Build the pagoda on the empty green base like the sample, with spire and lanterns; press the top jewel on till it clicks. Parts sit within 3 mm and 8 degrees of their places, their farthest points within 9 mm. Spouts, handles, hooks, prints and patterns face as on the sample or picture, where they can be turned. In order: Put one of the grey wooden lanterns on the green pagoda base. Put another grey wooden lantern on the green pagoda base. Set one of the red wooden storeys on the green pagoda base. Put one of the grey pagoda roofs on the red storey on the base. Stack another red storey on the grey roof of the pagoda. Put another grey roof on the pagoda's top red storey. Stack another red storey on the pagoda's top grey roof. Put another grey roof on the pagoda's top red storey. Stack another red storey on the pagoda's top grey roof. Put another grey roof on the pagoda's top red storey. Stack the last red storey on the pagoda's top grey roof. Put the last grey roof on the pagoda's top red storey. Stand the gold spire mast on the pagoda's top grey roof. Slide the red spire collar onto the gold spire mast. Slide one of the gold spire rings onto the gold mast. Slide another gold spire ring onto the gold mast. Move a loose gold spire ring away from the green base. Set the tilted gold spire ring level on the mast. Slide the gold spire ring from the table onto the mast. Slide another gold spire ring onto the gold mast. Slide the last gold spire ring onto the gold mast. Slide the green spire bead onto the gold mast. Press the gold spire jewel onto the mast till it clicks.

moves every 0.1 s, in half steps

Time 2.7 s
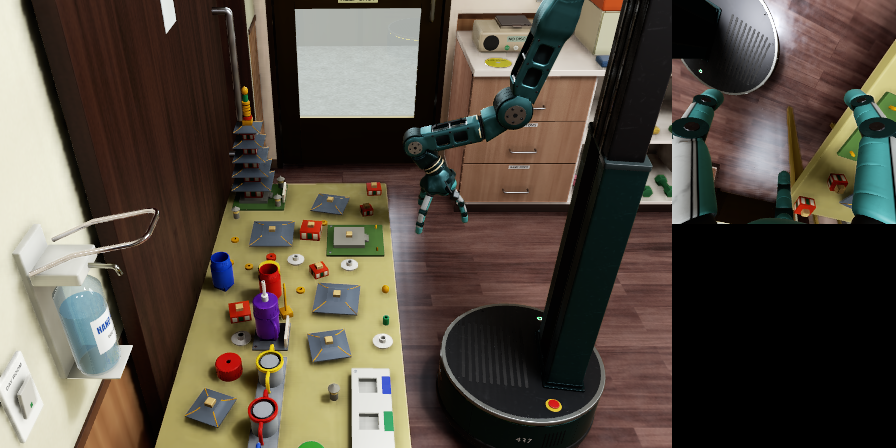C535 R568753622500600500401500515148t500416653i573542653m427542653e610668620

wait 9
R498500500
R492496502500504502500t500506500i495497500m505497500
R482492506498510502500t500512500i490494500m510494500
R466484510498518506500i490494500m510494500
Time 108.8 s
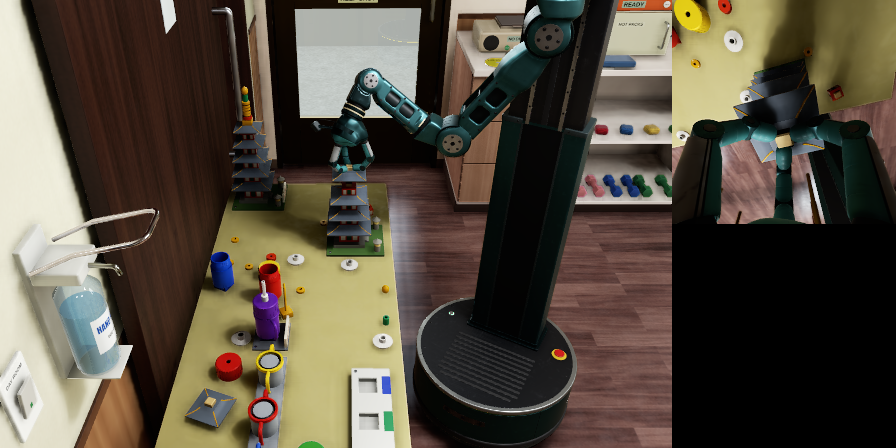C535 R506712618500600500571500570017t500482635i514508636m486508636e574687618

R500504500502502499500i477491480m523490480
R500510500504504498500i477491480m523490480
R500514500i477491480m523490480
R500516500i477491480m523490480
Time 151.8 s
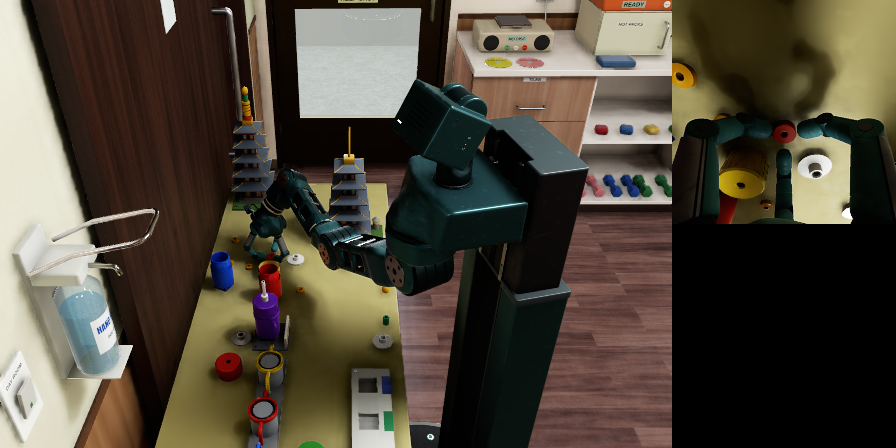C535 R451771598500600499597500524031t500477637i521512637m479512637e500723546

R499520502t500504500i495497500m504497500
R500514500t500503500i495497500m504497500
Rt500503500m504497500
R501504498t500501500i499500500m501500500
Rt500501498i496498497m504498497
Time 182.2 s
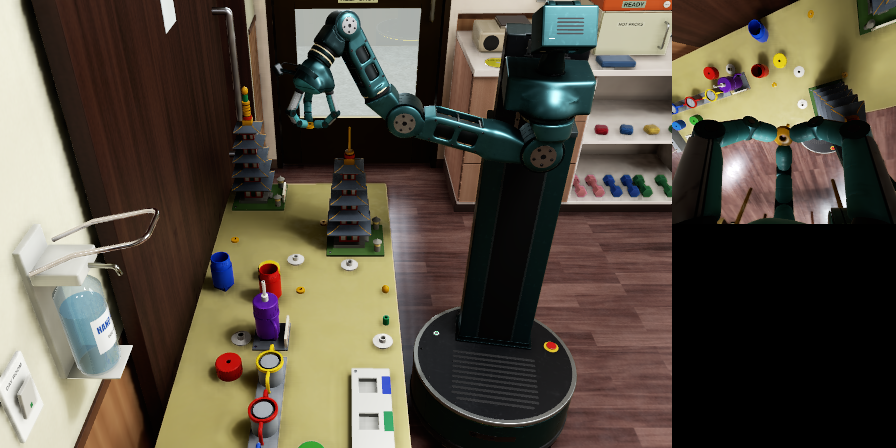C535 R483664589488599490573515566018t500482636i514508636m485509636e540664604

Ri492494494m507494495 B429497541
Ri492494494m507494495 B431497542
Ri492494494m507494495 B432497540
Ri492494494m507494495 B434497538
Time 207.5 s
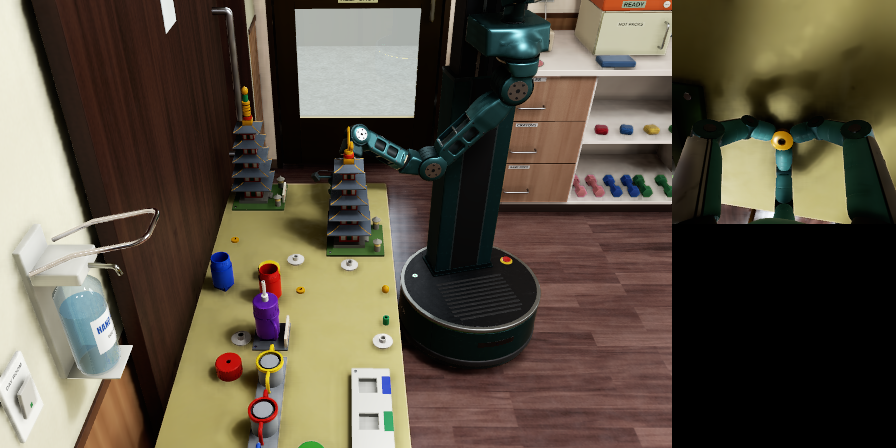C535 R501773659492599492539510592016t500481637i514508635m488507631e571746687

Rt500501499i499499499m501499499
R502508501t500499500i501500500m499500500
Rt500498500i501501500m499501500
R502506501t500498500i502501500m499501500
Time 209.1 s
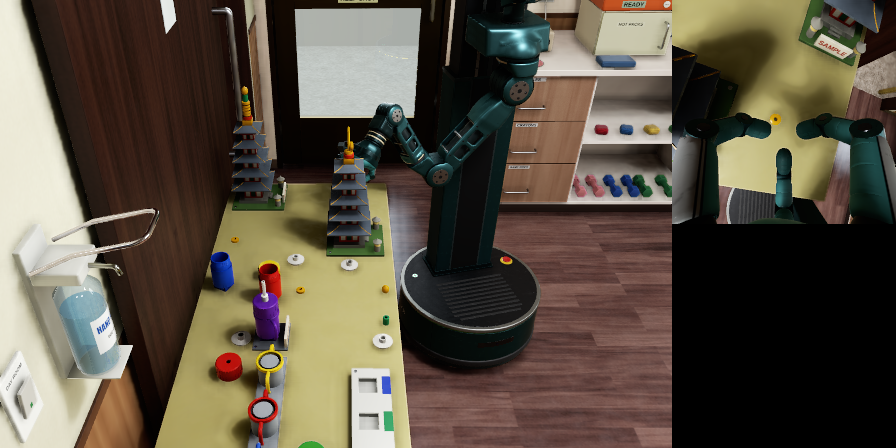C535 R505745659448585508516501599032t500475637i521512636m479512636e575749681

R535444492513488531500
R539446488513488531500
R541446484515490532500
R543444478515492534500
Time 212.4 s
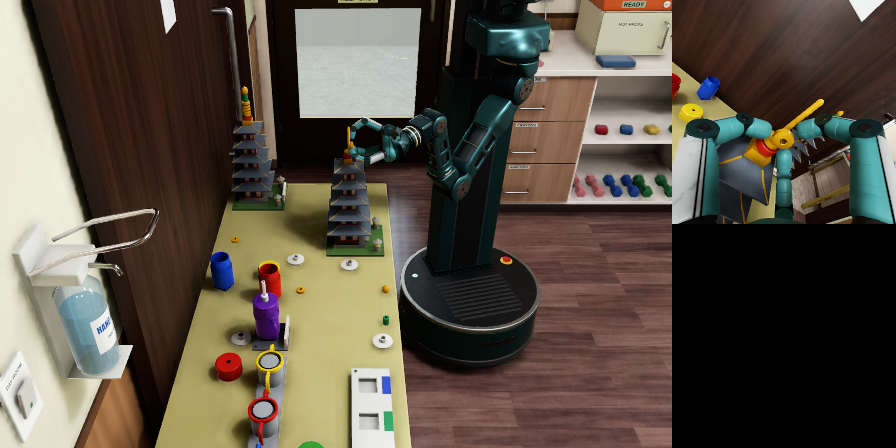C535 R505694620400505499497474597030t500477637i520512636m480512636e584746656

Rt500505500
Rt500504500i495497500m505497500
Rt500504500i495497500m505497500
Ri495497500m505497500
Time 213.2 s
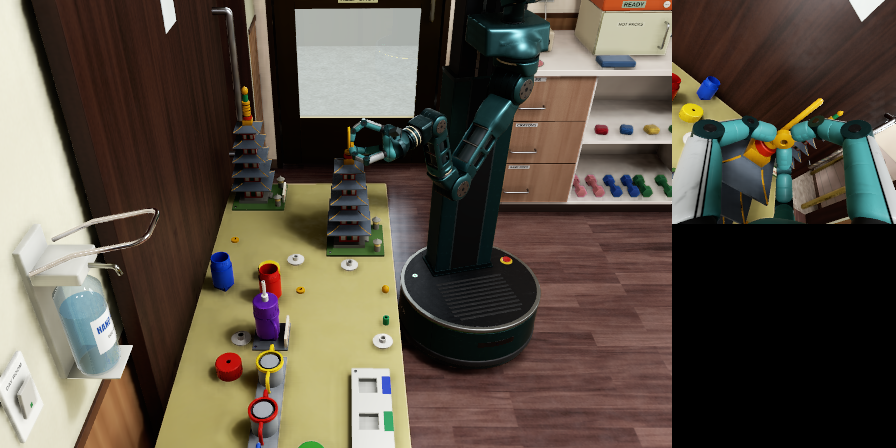C535 R505694620400505499497474597018t500482635i515508636m485509636e584746656

hold
Rt500504498i492495495m508495495
Rt500502499i495497497m505497497
hold
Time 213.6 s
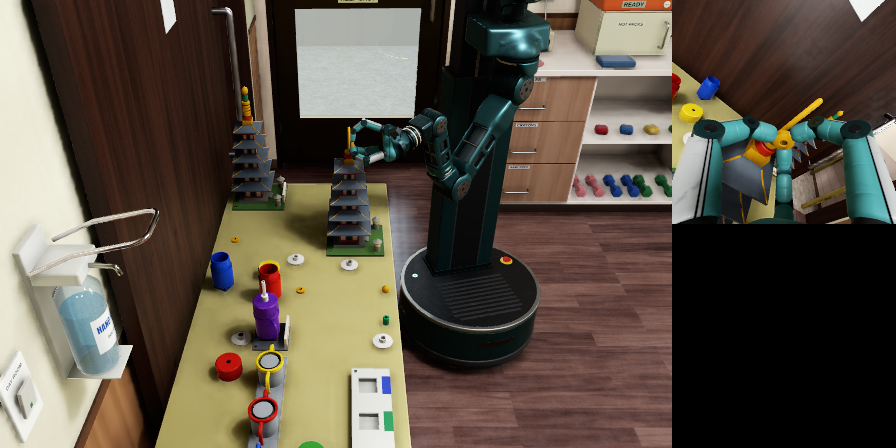C535 R505694620400505499497474597018t500482635i514508636m485508636e584746656

hold
R515498500500502500500
R526494500
R529488497497506492500
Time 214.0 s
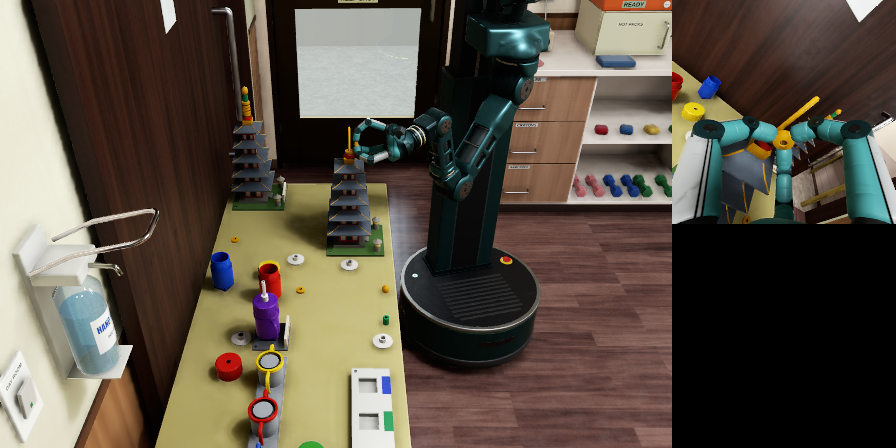C535 R509694620400506500498474597018t500482635i514508636m485508636e586746655

R524486494493510484500
R519476484492512477500
R517470474490514472500
R513460468487516469500
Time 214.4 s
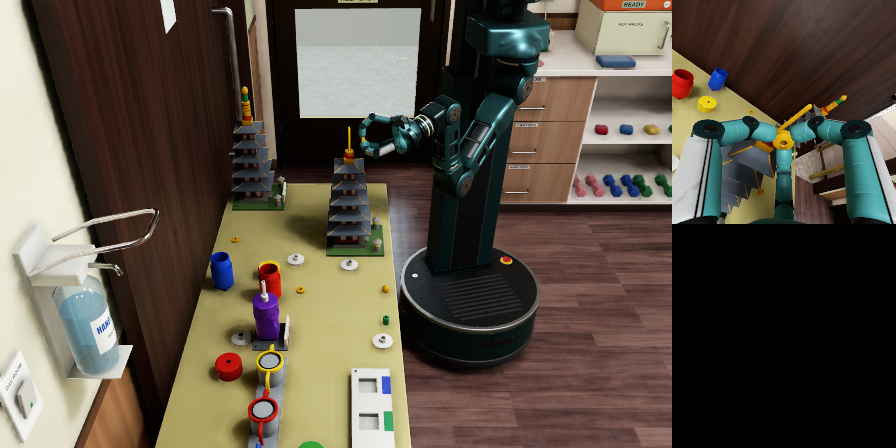C535 R513689616403524508504481598018t500482635i514508636m485508636e583737644

R507456466485516468500
R503454467483514467500
R497454469483514467500
R493456474483514467500
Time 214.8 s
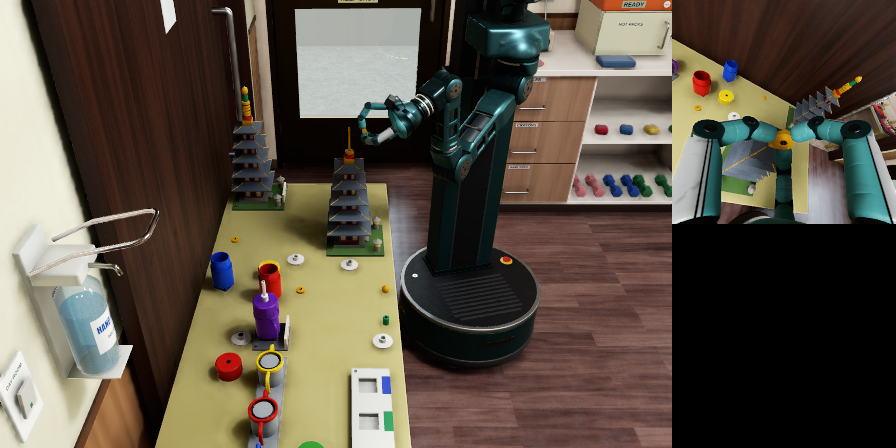C535 R513680609414548514512492599018t500482635i514508636m485508636e578716633

R488458480483512467500t500503499i495496497m506496496
R485462488483512467500i494496496m507495495
R485464494482514469500i495496497m506496496
R483468500482514469500m505496497
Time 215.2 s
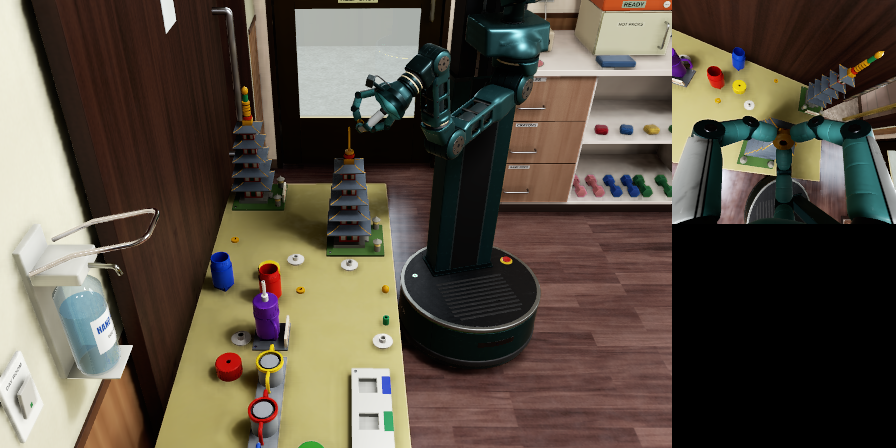C535 R511672607430570515521500598018t500482636i514508636m485508636e571697631

R481472505485512468500i495496497m505496497
R480478512485512468500i494496496m506495496
R481482514483512467500i495496496m506496496
R484486519484510465500i495496497m505496497
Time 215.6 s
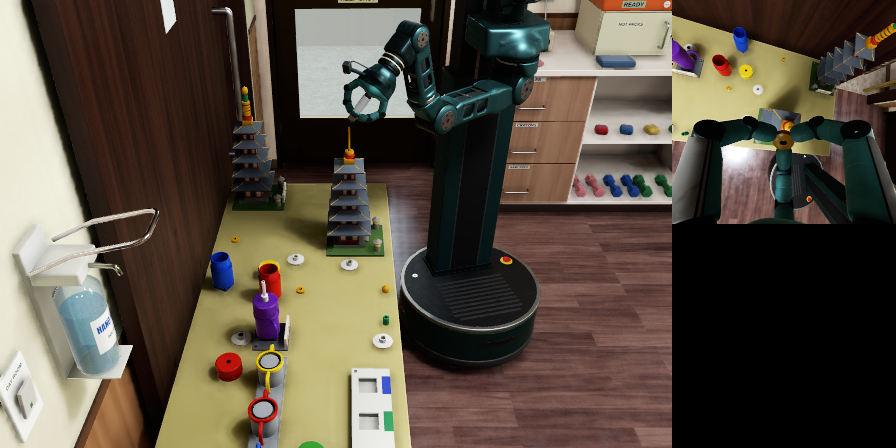C535 R507668609451586512531505595018t500482636i514508636m485508636e564681636

R485490522485510466500m506496496
R488496525487508467500i495496497m505496497
R491504529488506465500i495496497m505496497
R493512529489504463500i495496497m505496497
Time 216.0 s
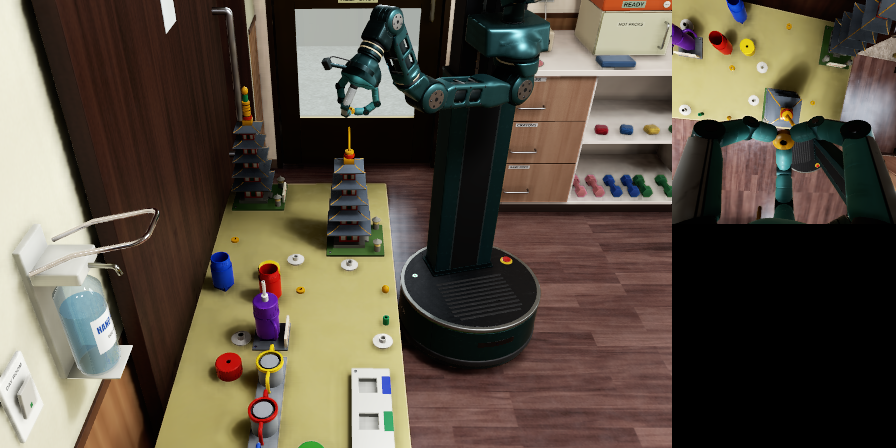C535 R506668614472596507537504593018t500482636i514508636m485508636e558669646

R495520528489502463500i495496497m505496497
R497530525490502466500
R497536518493500469500i495496497m505496497
R498532510494500476500i495496497m505496497
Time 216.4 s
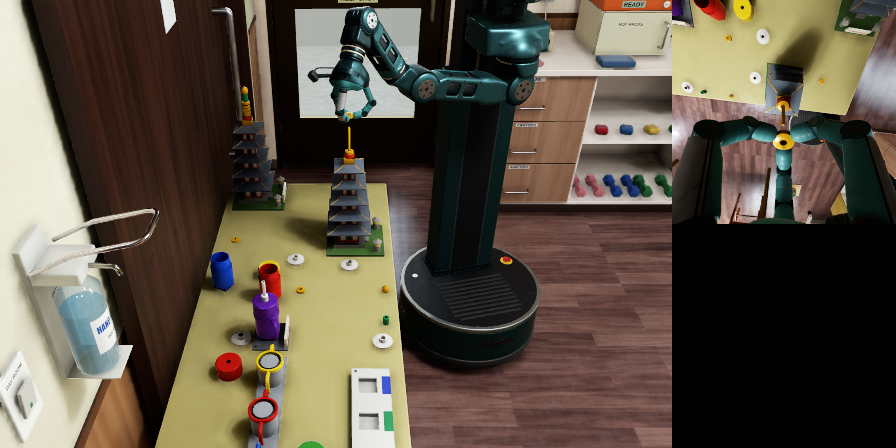C535 R506675619501600500539500592018t500482636i514508636m485509636e553666655

R499524504498500484500i495496497m505496497
R500514500498500493500i495496496m505496496
Ri495496496m505495496
Ri495496496m505495496
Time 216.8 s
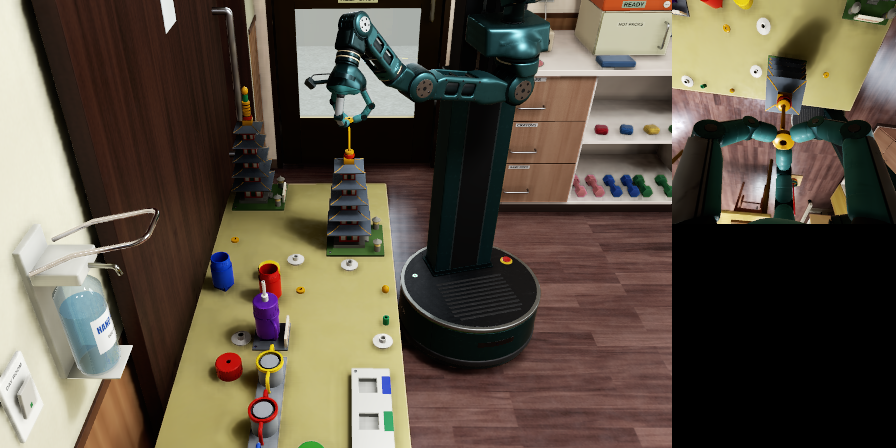C535 R506678619506600498539499592018t500482636i514508636m485508636e552666657

Ri495496497m505496497
Ri495496497m505495497
R501508498i495496497m505495497
R501516498i495496497m505495497
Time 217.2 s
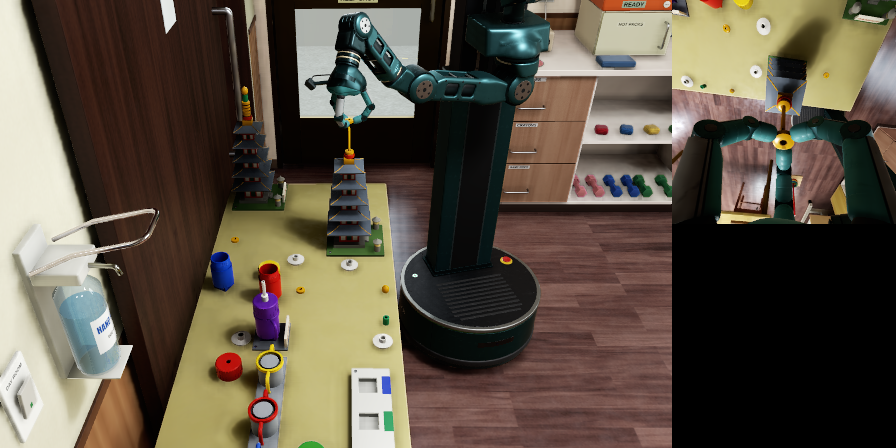C535 R506679619505600498539499592018t500482636i514508636m485509636e552667657

R501518498m505495496
R501518498i495496496m505495496
R500520500i495496496m505495496
R500522500i495496496m505495496
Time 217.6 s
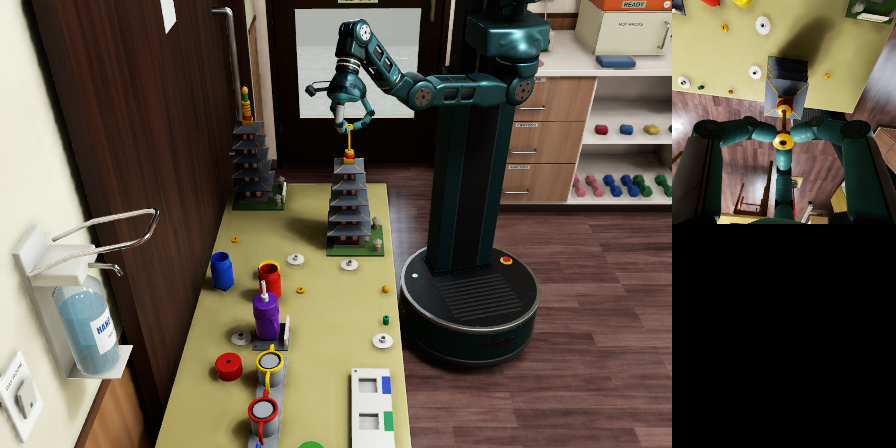C535 R506683619505600498539499592018t500482636i514508636m485508636e552672656

R500534500i495496497m505495497
R500544500i495496497m505495497
R500548500i495496497m505495497
R500544500i495496497m505495496
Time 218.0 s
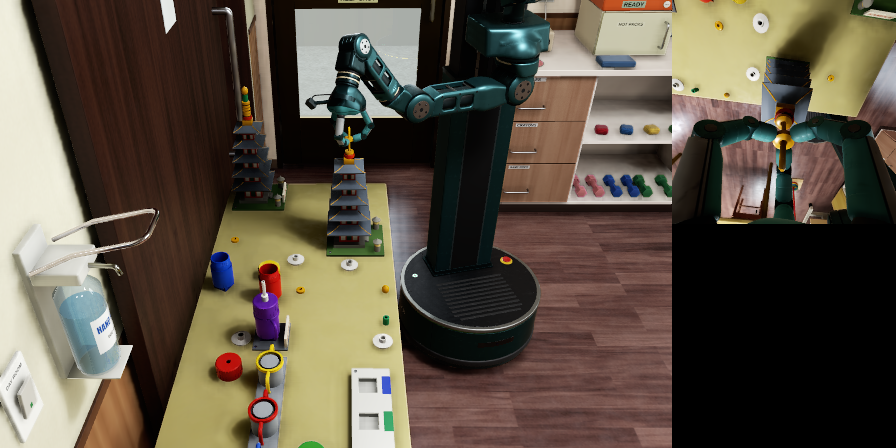C535 R506692619505600498539499592018t500482636i514508636m485509636e551681656

R502536501i495496497m505495496
R502530501i495496497m505495496
R500522500i495496496m505495496
R500514500i495496496m505495496
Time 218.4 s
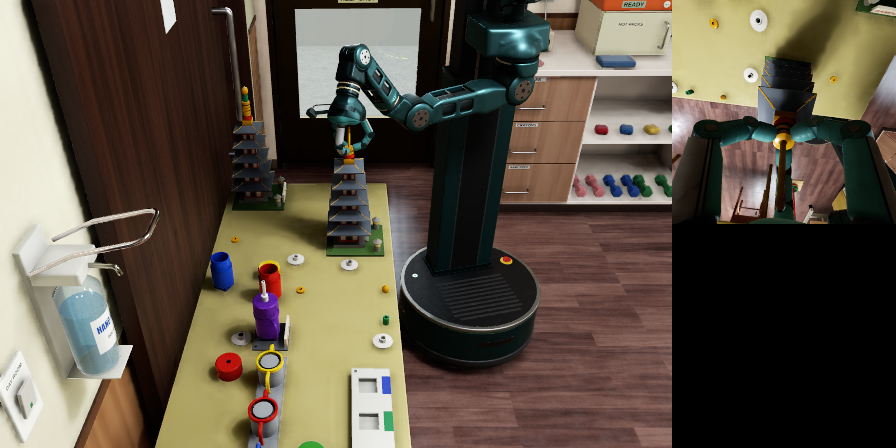C535 R506698619505600498539499592018t500482636i514508636m486508635e551688656

R500508500i495496497m505495497
Ri494495496m505495497
Rt500504497i494495495m505495497
Rt500505497i493494494m506494496
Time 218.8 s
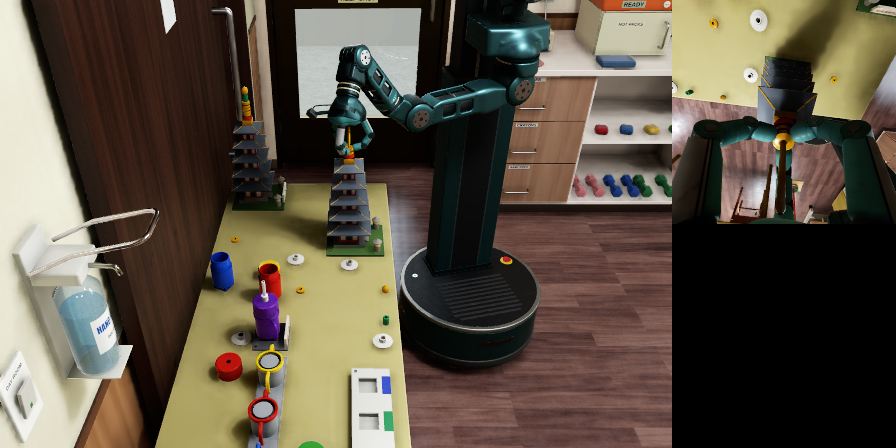C535 R506698619505600498539500592017t500482636i514508636m486508634e551688656

Rt500503498i494495496m505495498
R500502500t500501500i498498500m502498500
R500498500t500499501i501500501m500500501
Rt500498500i501501500m499501500
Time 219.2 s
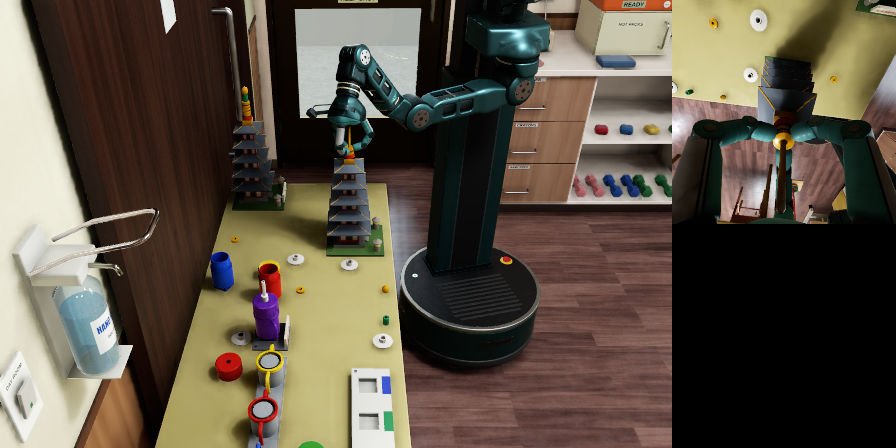C535 R506698619505600498539499592019t500481636i515509637m485509635e551688656

R500498500t500498500i502501500m498501500
R500486500t500497499i502501499
R500468500t500495500i506503500m495503500
R500446500m495503501
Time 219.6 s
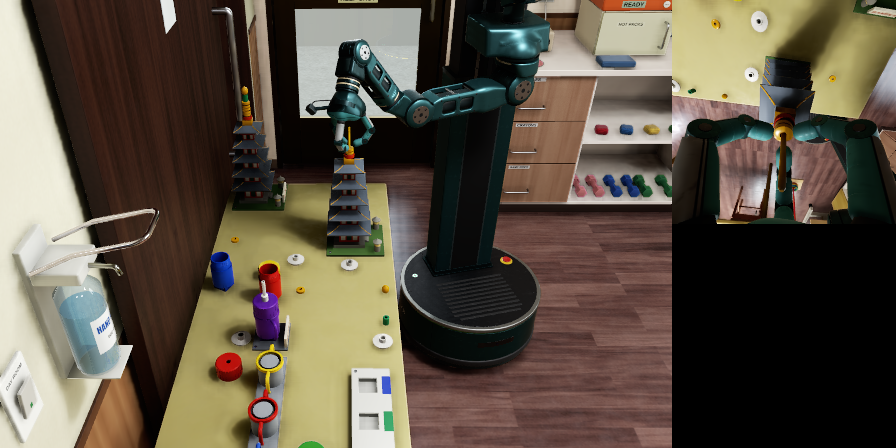C535 R506694619506600499539499592027t500477636i519511636m482510635e551685656

R500432500
R499430502500502500500
R497438507500504500500
R483454526501510503500
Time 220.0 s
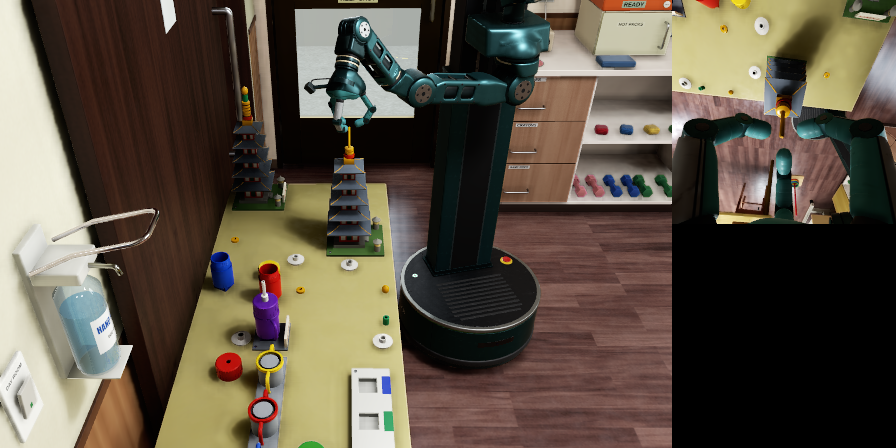C535 R505680620505600499541499591033t500475636i522512637m479512636e552670657

R471472545501514503500
R467502556499516502500
R468530558499516502500
R472564555501514503500
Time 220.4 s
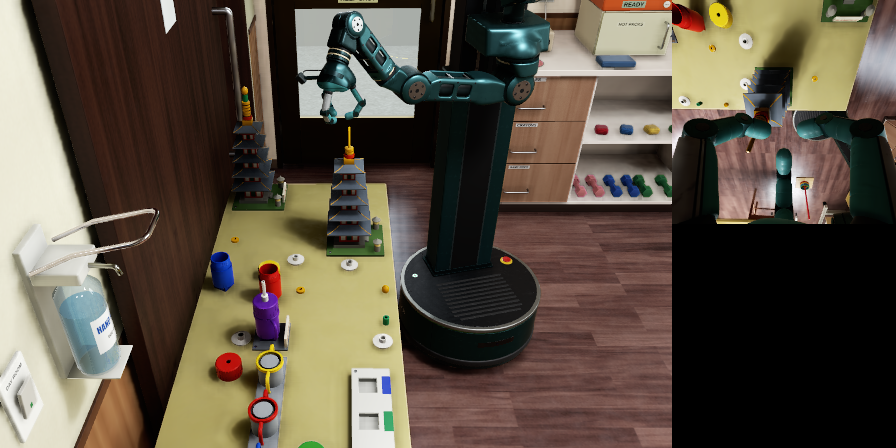C535 R498682632503600498552500585033t500475636i522513637m479512636e549670663

R480588550502510501500
R489600543502508501500
R493602538502508501500
R499604536502506501500
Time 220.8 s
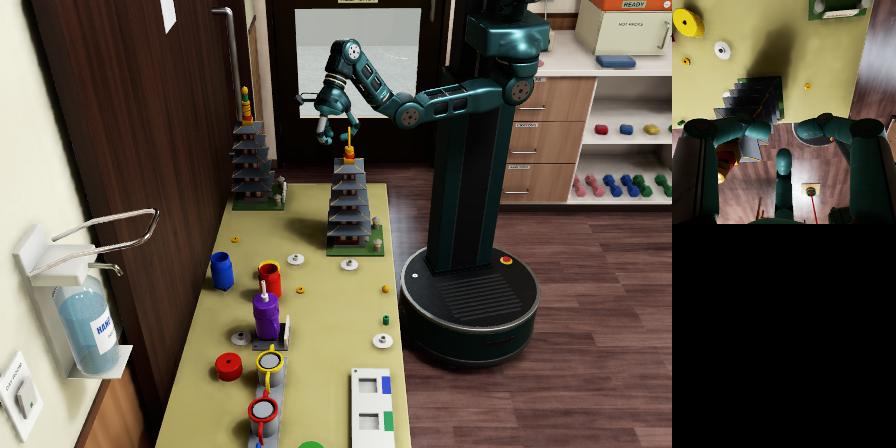C535 R496701640503600499557500582033t500475636i522513637m479512636e547692668

R501606535502504501500
R504604534501504503500
R506604533499504502500
R508604533500504500500
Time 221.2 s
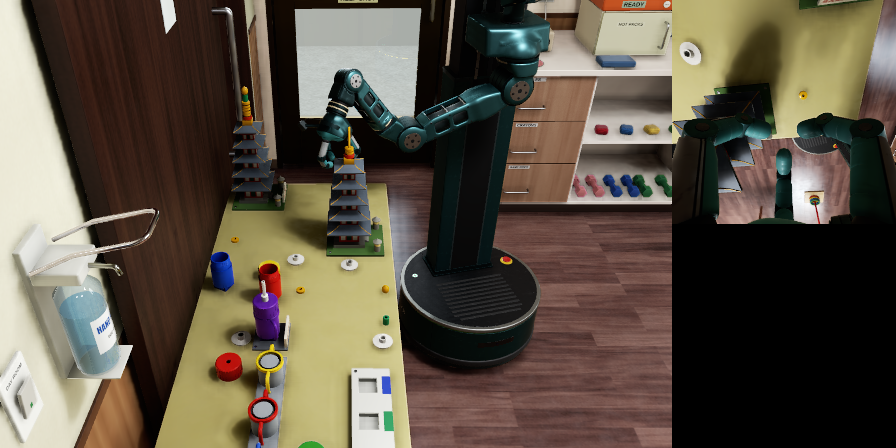C535 R497727648501600499560500580033t500475636i522513637m479512636e551713673

R511604537502504501500
R513602537
R516602536
R513596531502502501500
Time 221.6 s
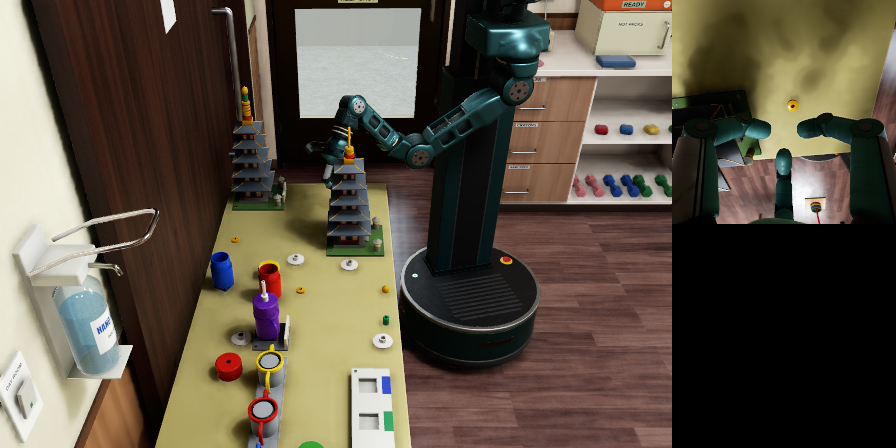C535 R499746655501600500561500579033t500475636i522513637m479512636e559731679

R512588524
R507566516
R503542508
R501520503
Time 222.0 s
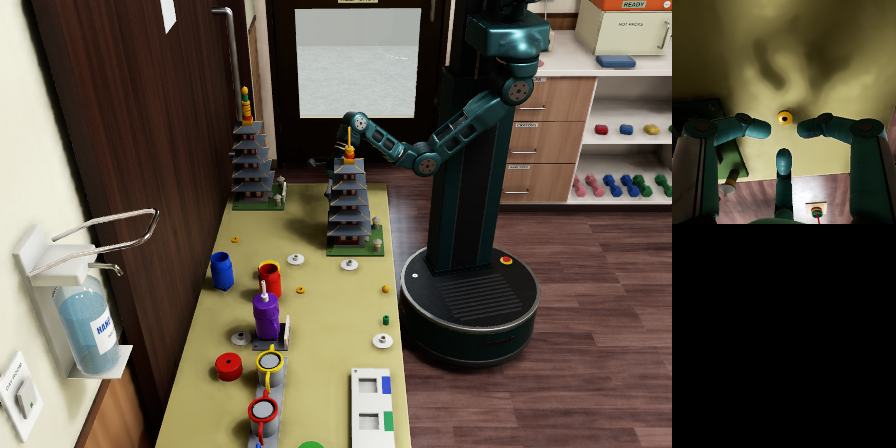C535 R501761659500600500561500579033t500475636i522513637m479512636e565740682

hold
hold
hold
R502510501
R502522501499500502500
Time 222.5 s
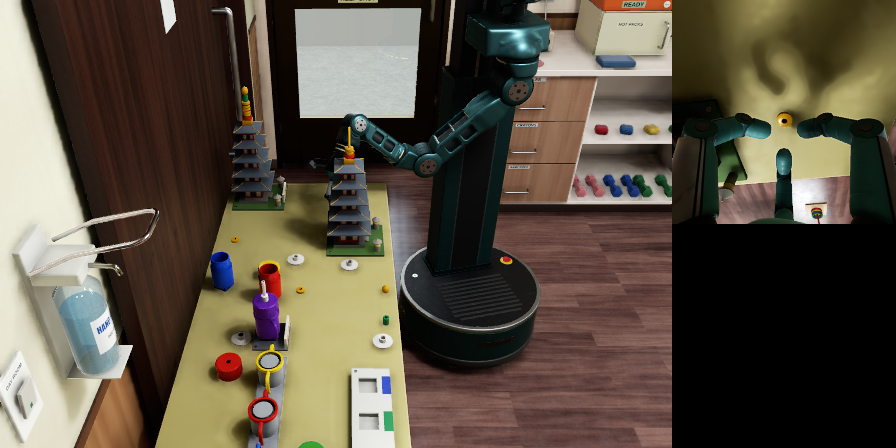C535 R501763659500600500561500579033t500475636i522513637m479512636e566740682

R502534501
R500536500t500503501i497498500m502499501
R500534500t500505501i495497500m504498501
R500528500t500505500m504498500
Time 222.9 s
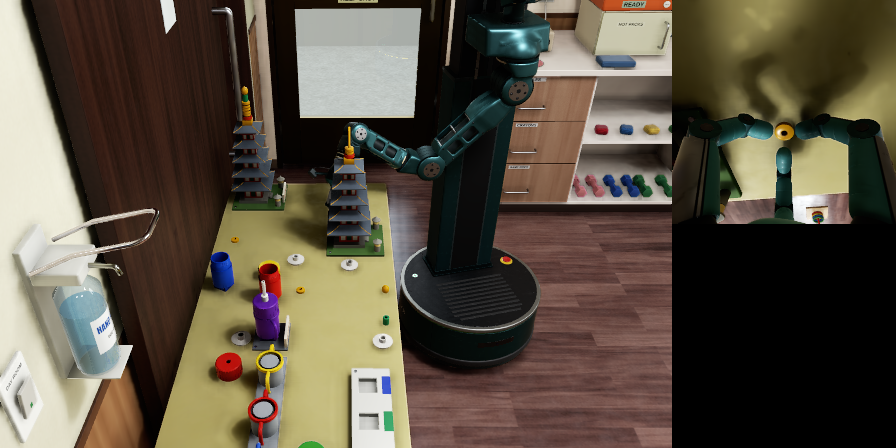C535 R501771659500600500561500579027t500479637i519511637m481511637e569744683

R500520500t500504500i495497500m505497500
R500512500t500504500i495497500m505497500
R500506500i495497500
Rt500499500i499500500m501500500
Rt500501498i496498497m504498497
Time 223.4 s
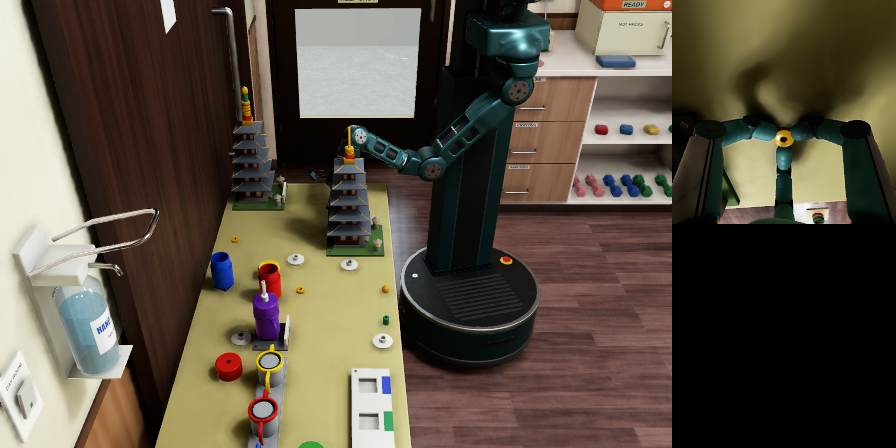C535 R501772659499600500561500579019t500482637i515509637m484509637e570745683

Rt500504496i493496494m507496494
Rt500506496i491495494m509495494
R500498500
R500486500
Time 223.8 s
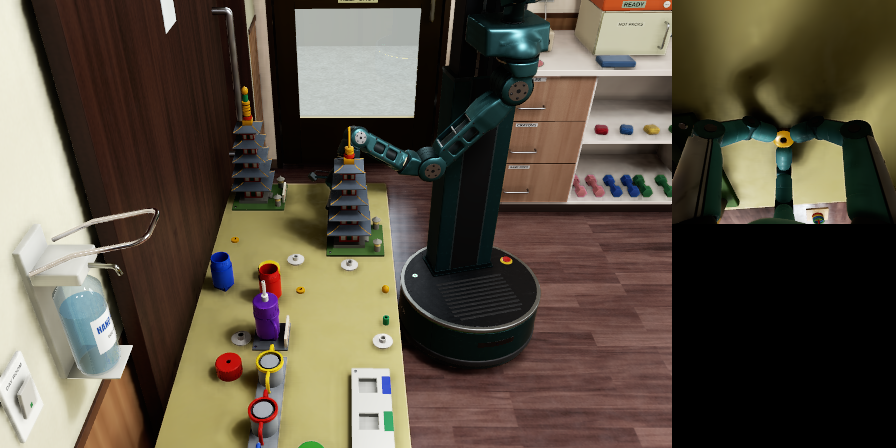C535 R501773659500600500561500579018t500482635i514508636m486508636e570745683

R499468497
R497442492m507496495
R494420487
R492404477
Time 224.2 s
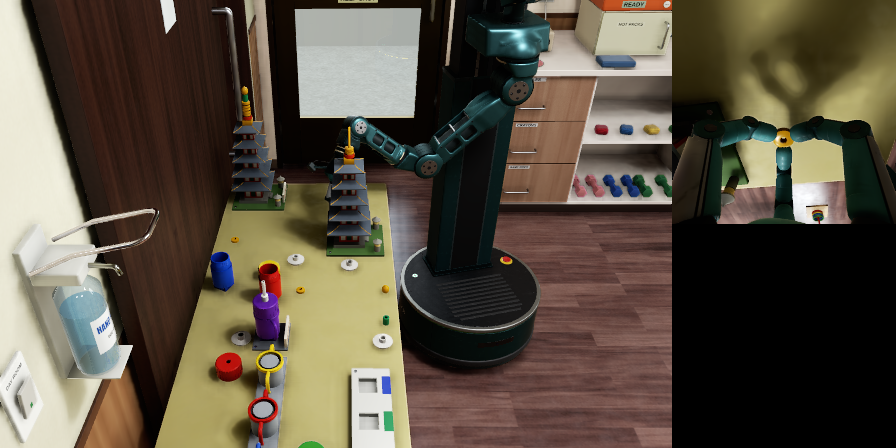C535 R500761658499600500561500579017t500482635i514508636m486508636e566740682

R490396470
R487396467
R488396465
R488396465
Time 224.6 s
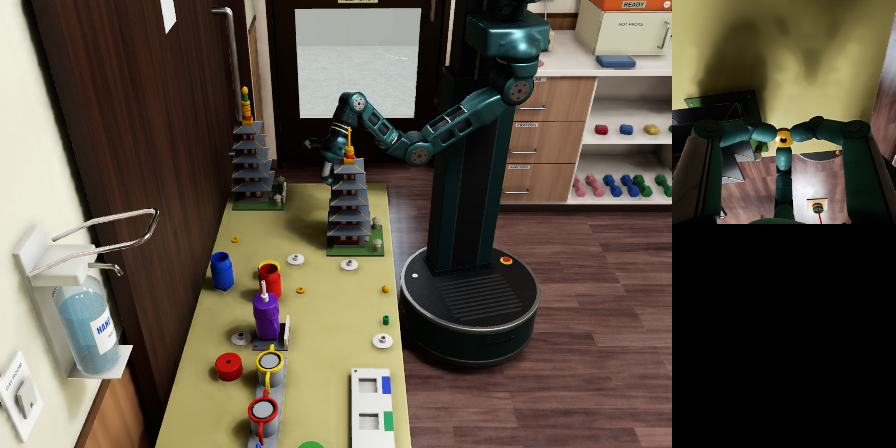C535 R498739651500600500561500579017t500482635i514508636m486508636e556726676

R490396466
R494394467
R497394471
R497394471
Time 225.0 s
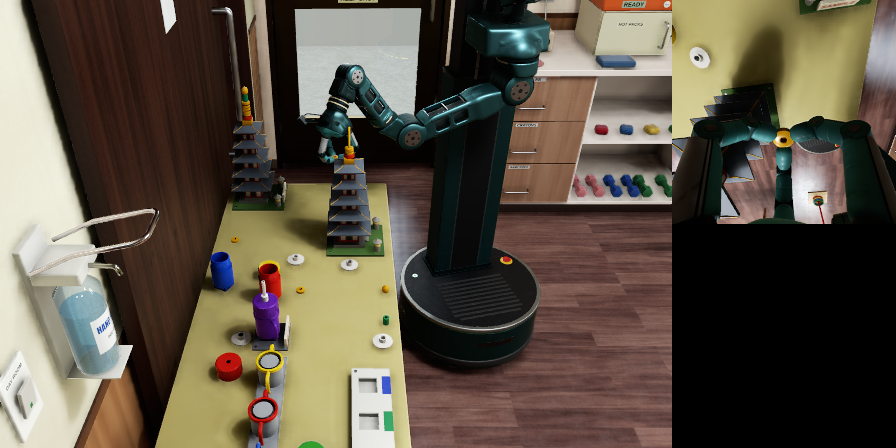C535 R496716644500600500561500579017t500482635i514508636m486508636e549707670

R498394471
R503394471
R506394470
R509396467
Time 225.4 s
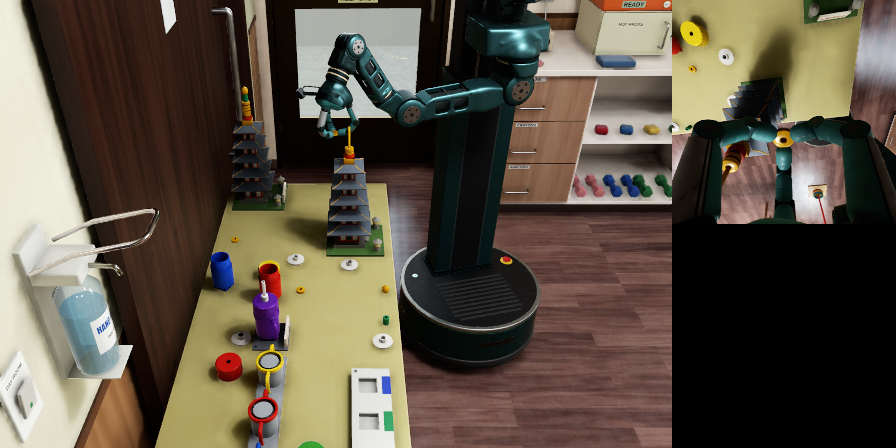C535 R496693637500600500561500579017t500482635i514508636m486508636e547686665

R515398463
R522414455
R528434446
R532466442
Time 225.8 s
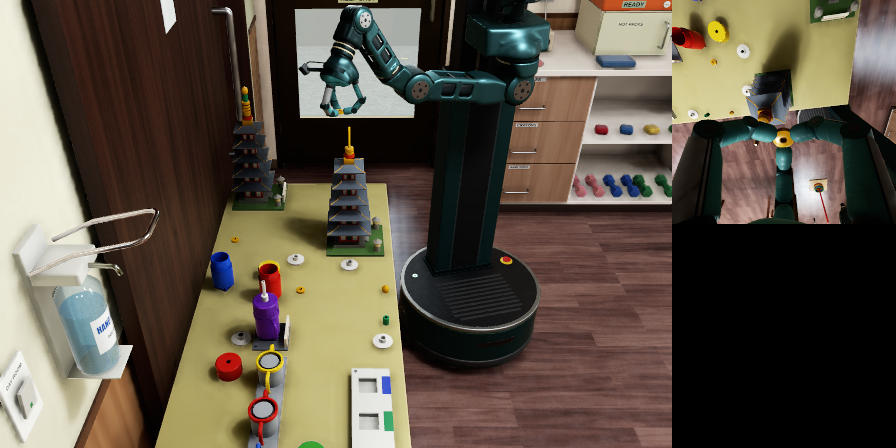C535 R501675628500600500561500579017t500482635i514508636m486508636e551667659

R531494443
R523516458
R513524477i492494494
R506518491
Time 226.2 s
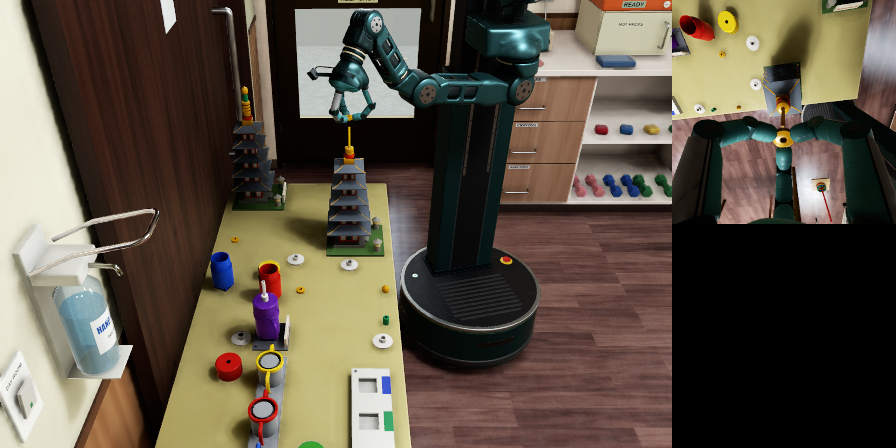C535 R506676619499600500561500579017t500482635i514508636m486508636e554669653

hold
Ri492494494m507495495
Ri492494494
R502500501i492494494
R501508503i492494494
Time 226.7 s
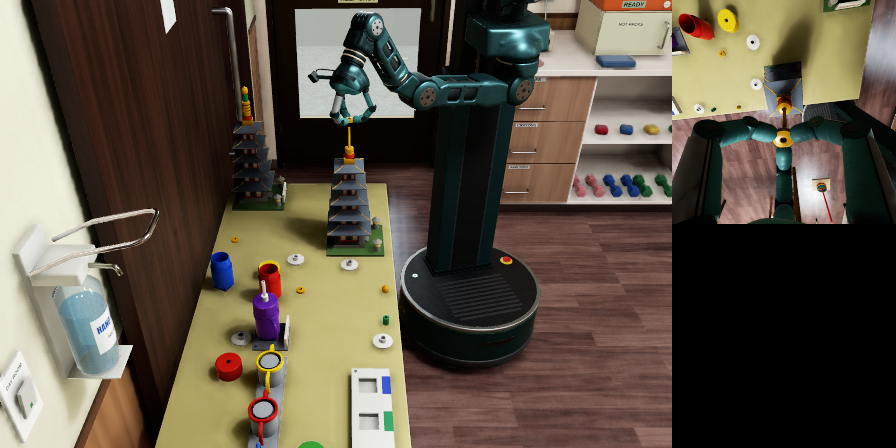C535 R506677618500600500561500579017t500482635i514508636m486508636e554671652

R501516503i492494494
R501518503i492494494
R502516501i492494494
R500518500501500498500i493494494
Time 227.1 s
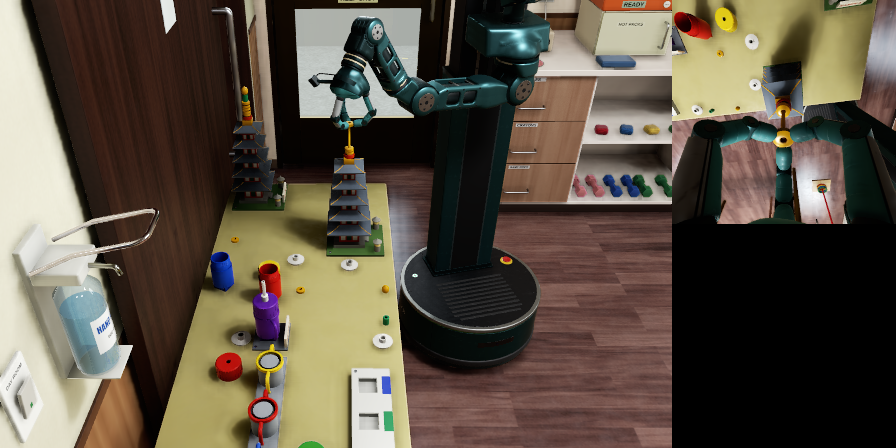C535 R506680619499600500562500579017t500482635i514508636m486508636e553675652

R500520500i493494494
R500528500i493494495m507495496
R502538501i493494495m507495496
R500540500i493494495m507495496
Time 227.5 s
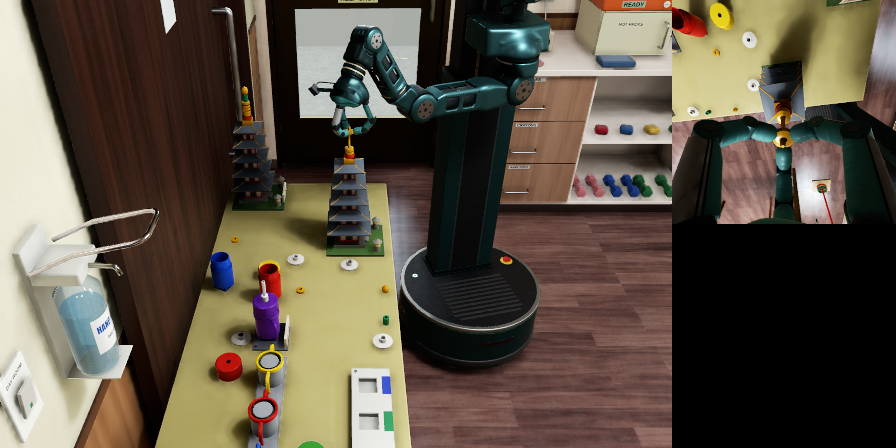C535 R506687619500600500562500579017t500482635i514508636m486508636e553681652

R500540500i493494494m507495495
R500534500i493494494m507495495
R502528501i493494494m507495495
R500520500i493494494m507495495
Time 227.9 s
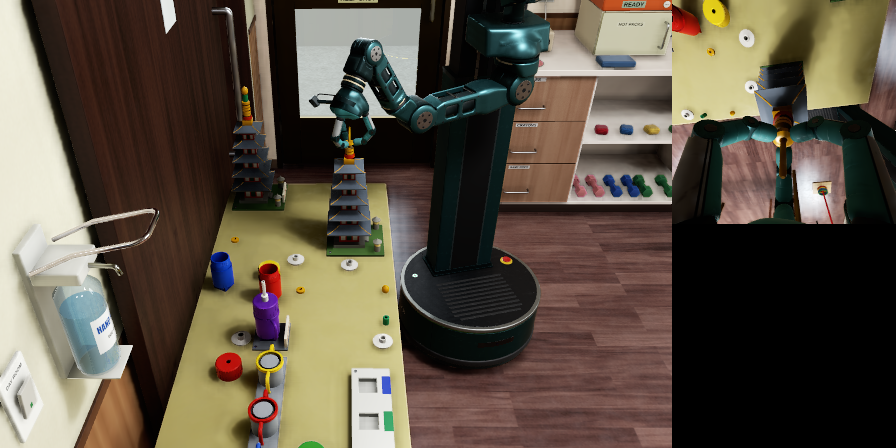C535 R506693619500600500561500579017t500482635i514508636m486508636e553688652

R500514500i493494494m507495495
R500506500i493494494m507495495
Ri493494495m506495496
Ri493494495m506495496
Ri493493495m506495496
Rt500503498i494495496m505496497
R500500500t500501500i498498499m502498499
Rt500499500i501500500m499500500
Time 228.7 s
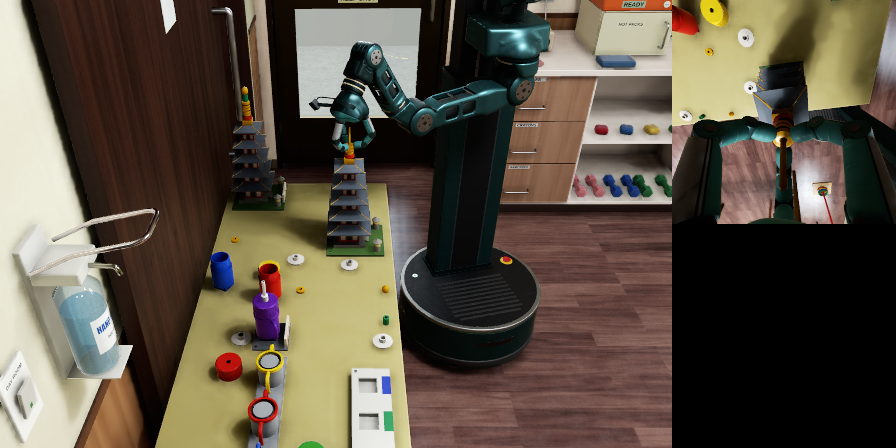C535 R506695619500600500561500579020t500481636i515509636m485509636e553689652

R500498500t500499500i501501500
Rt500498500i502501500m498501500
R500488500t500497500i502501500m498501500
R502474501t500494500i505503500m495503500
R502454501t500496500m495503500
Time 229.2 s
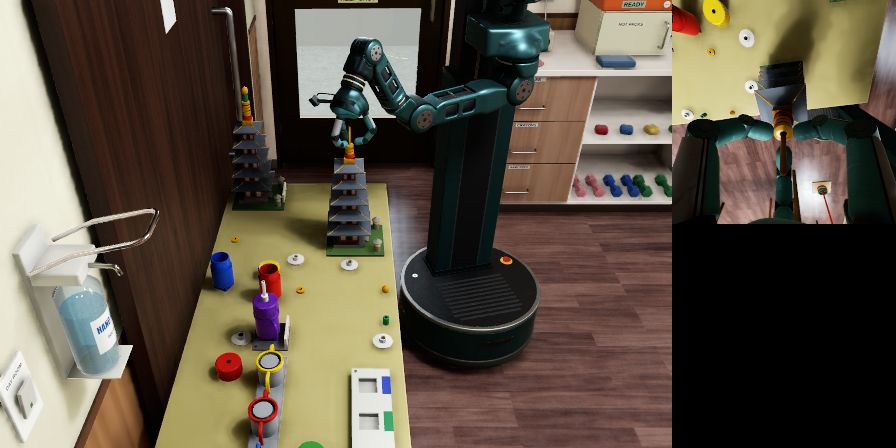C535 R506692619500600500561500579027t500477636i518511636m482511636e553687652

R500442500
R499436502
R498436506499502502500
R491442516
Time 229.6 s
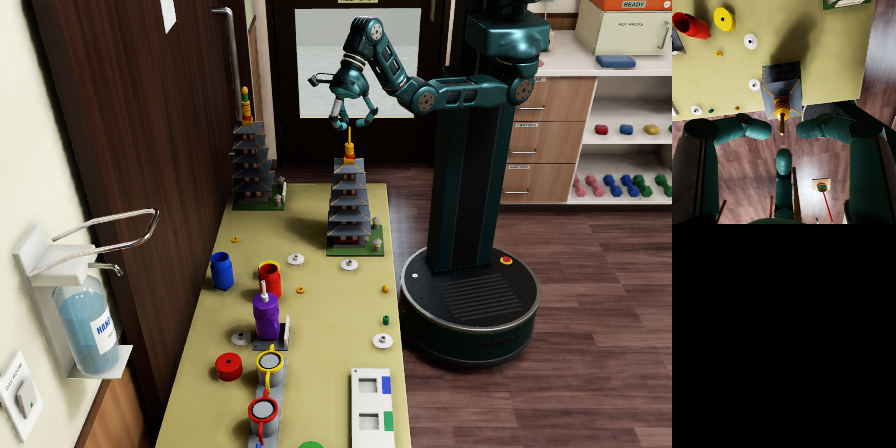C535 R506678620500600500562500578032t500476636i521512636m479512636e553674653

R485452526500504500500
R484466528
R489476522500502500500
R494488510
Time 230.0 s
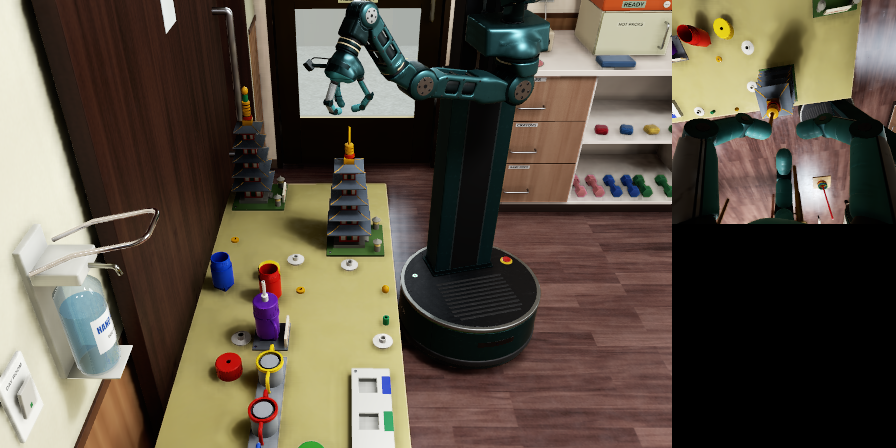C535 R503671625500600500564500577032t500476636i521512636m479512636e553664657

hold
hold
hold
hold
B503500498
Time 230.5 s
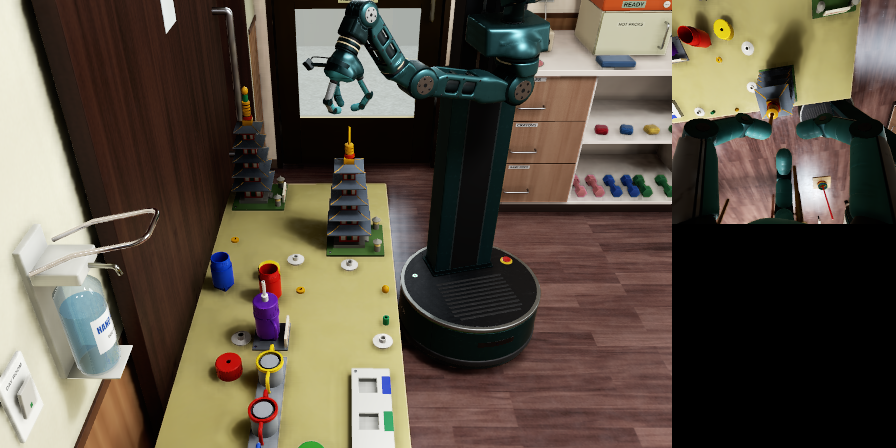C535 R503671625500600500564500577032t500476636i521512636m479512636e553664657

B508500494
B514500488
B520500483
B525499479
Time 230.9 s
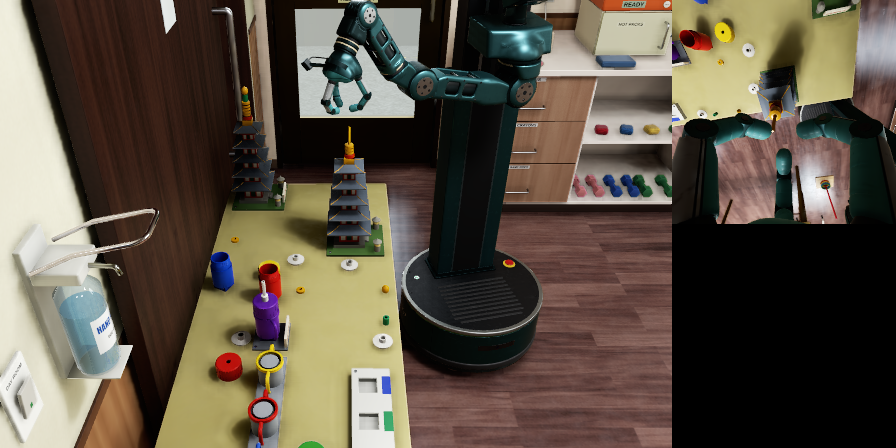C535 R501671623500600500566500575032t500476636i521512636m479512636e552664654

R500500500 B531499474
B536499471
B541499468
B545498463
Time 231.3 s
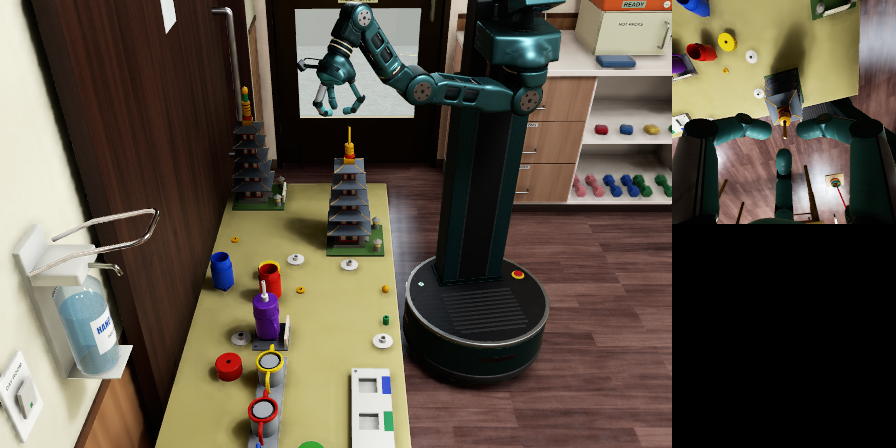C535 R497671620500600500572500569032t500476636i521512636m479512636e550664645

B550498458
B554498456
B558498454
R500502498 B561497450
